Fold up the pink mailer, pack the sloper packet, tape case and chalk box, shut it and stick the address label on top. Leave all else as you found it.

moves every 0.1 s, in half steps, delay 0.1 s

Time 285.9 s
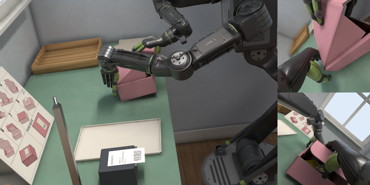C528 R480673649449585490416447484064t517514625i520594624m503592624r487590621l472584609e510634732 L446693638490599499503499400068t515494624i515411625m503411625r488411621l473409609e515652582

R526550508513500450500t499523498i501473499m501484499r501494500l500497500 Li509500501
R523548507512500446500t500538495i500467498m501480499r501493500e502496506 Li509501501
R515546506510500447500t500542494i500465497m501478498e502496506 Li510501500
R501536504508502454500r500493500l500502500e501496504 Li510502500
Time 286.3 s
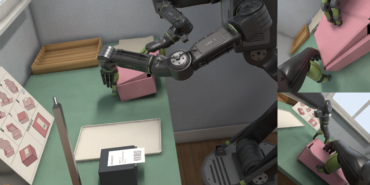C528 R488680650471595495406470482043t518520624i520576625m504581624r488585621l472581609e510634732 L446693638490600499504499400068t515494624i517411625m504411625r488411621l473409609e515652582

R500522503507500462500t497481501i501513502m500504502r500497501 Li508501500
R504516502505500474500t497467501i501522503m500510502r500501501l500504500
R503512500502500483500t496464500i501526503l500503500
R504498502501500504500t498476498i501524501m500508501r500502500 L503496500500500500500
